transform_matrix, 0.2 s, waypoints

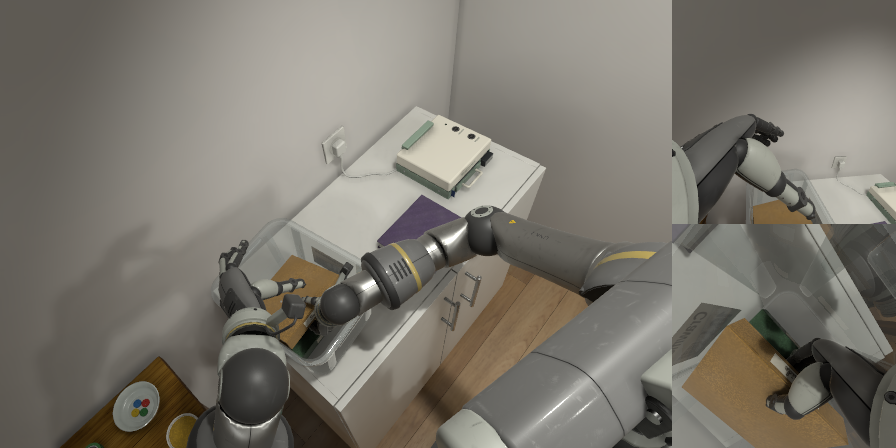R 615 25 889, 89 14 -44, -43 -11 -90, 25, tips 13 19 104, 17 57 105, 4 57 105, -11 57 102, -22 58 92. L 530 97 1264, 27 -75 -60, -96 -17 -22, 81, tips 13 10 103, 18 -89 104, 3 -89 105, -11 -90 102, -24 -88 86. Camera 196 217 1798, 47 -35 -81, -73 -67 -13
right matrix: 0.177 -0.428 0.886 0.615 -0.984 -0.107 0.145 0.025 0.033 -0.897 -0.440 0.889; gripper: 0.025; thumb: 0.013 0.019 0.104; index: 0.017 0.057 0.105; middle: 0.004 0.057 0.105; ring: -0.011 0.057 0.102; little: -0.022 0.058 0.092
left matrix: -0.060 -0.961 0.270 0.530 -0.640 -0.170 -0.749 0.097 0.766 -0.218 -0.605 1.264; gripper: 0.081; thumb: 0.013 0.010 0.103; index: 0.018 -0.089 0.104; middle: 0.003 -0.089 0.105; ring: -0.011 -0.090 0.102; little: -0.024 -0.088 0.086

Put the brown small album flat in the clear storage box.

right matrix: 0.169 -0.468 0.867 0.614 -0.985 -0.100 0.138 0.025 0.022 -0.878 -0.478 0.885; gripper: 0.010; thumb: 0.011 0.035 0.100; index: 0.017 0.049 0.103; middle: 0.004 0.053 0.104; ring: -0.011 0.055 0.102; little: -0.022 0.057 0.092
left matrix: -0.060 -0.961 0.270 0.530 -0.640 -0.170 -0.749 0.097 0.766 -0.218 -0.605 1.265
